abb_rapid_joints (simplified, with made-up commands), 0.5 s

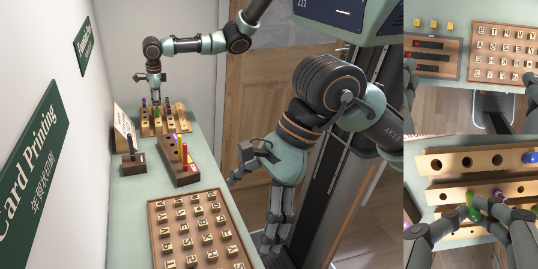R joints 8 31 80 26 -89 92, 455 -464 116, 1 -9 -100, -12 -99 9, 2, tips 0 -10 144, 12 9 145, -12 9 146. L joints -11 15 136 13 -103 101, 401 267 268, 37 0 -93, 0 -100 0, 126, tips 0 75 145, 12 -74 147, -12 -74 147. Torso joints 914. Base. Camera 567 527 625, -25 -79 -56, -95 30 0
T_ROB_R: MoveAbsJ [8.2,30.9,80.1,25.6,-88.6,92.1], v10, fine, tool0;
T_ROB_R: g_MoveTo 2.1;
T_ROB_R: Set_thumb [0.0,-10.2,143.9];
T_ROB_R: Set_index [11.5,9.2,145.4];
T_ROB_R: Set_middle [-11.5,8.6,145.9];
T_ROB_L: MoveAbsJ [-10.8,14.5,136.4,12.6,-102.6,100.7], v10, fine, tool0;
T_ROB_L: g_MoveTo 126.1;
T_ROB_L: Set_thumb [0.0,75.1,145.4];
T_ROB_L: Set_index [11.5,-74.1,146.5];
T_ROB_L: Set_middle [-11.5,-74.1,146.5];
Set_torso [914.5];
Set_base [0.0,0.0,0.0];

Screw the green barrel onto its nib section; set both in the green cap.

T_ROB_R: MoveAbsJ [13.6,28.8,72.2,23.8,-91.6,143.5], v80, fine, tool0;
T_ROB_R: g_MoveTo 0.0;
T_ROB_R: Set_thumb [0.0,6.0,136.2];
T_ROB_R: Set_index [11.5,-3.9,139.8];
T_ROB_R: Set_middle [-11.5,-4.8,140.1];
T_ROB_L: MoveAbsJ [-10.5,13.8,136.3,12.1,-103.0,100.1], v10, fine, tool0;
Set_base [0.0,-0.1,0.0];
